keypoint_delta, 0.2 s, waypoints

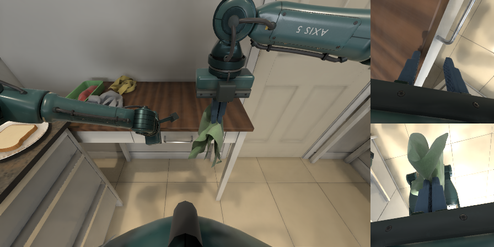R 79 240 287, 1 100 -1, 100 -1 0, 2. L -115 432 426, 0 81 59, 15 58 -80, 40. Base. Head 0 42. Camera 1283, 0 67 74, 100 0 0

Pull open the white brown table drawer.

R500499500495501500504501500 L509521493526487523532477517 B500500501
